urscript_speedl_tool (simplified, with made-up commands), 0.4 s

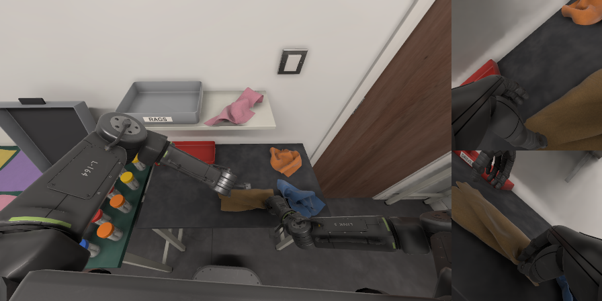R 174 680 248, -14 97 20, -15 -22 96, 0, tips 13 37 103, 18 46 105, 3 45 104, -10 41 102, -23 43 92. L 12 643 319, 8 99 -13, 5 -14 -99, 60, tips 12 -3 105, 18 -76 106, 3 -76 105, -11 -76 102, -23 -77 91. Base. Camera 709, 0 78 63, 100 0 0

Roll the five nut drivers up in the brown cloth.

right: speedl(in_tool([0.000, 0.000, 0.000, 0.00, 0.00, 0.00]), a=5)
right: rq_move(255)
right: set_thumb([0.000, 0.000, 0.000])
right: set_index([0.000, 0.000, 0.000])
right: set_middle([0.000, 0.000, 0.000])
right: set_ring([0.000, 0.000, 0.000])
right: set_little([0.000, 0.000, 0.000])
left: speedl(in_tool([0.000, 0.000, 0.000, 0.00, 0.00, 0.00]), a=5)
left: rq_move(64)
left: set_thumb([0.000, 0.000, 0.000])
left: set_index([0.000, 0.000, 0.000])
left: set_middle([0.000, 0.000, 0.000])
left: set_ring([0.000, 0.000, 0.000])
left: set_little([0.000, 0.000, 0.000])
set_base([0.000, 0.000, 0.000])
